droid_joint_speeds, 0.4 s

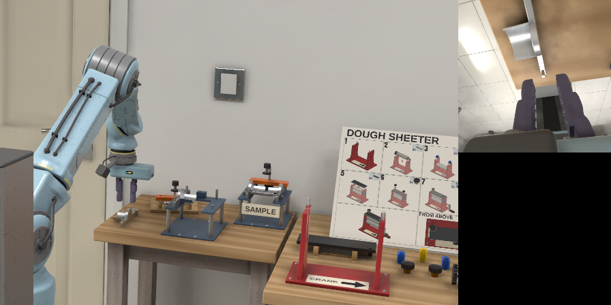R joints 14 44 26 84 -39 66 -2, 644 13 74, 1 0 -100, 3 -100 0, 23. Torso joints 488. Camera -1117 -629 604, 96 20 -21, 22 -97 6

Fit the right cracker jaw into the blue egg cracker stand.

[-0.01, 0.03, -0.01, -0.04, -0.01, 0.00, 0.00, 0.68, 0.000]
